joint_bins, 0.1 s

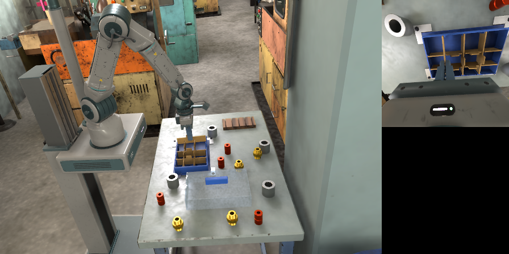R joints 29 25 37 136 -35 26 33, 412 21 70, 4 1 -100, 6 -100 0, 2. Torso joints 565. Base. Camera 598 -1079 796, -14 84 -52, 99 9 -11

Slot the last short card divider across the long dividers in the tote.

127 128 127 128 127 127 129 0 128 128 128 128
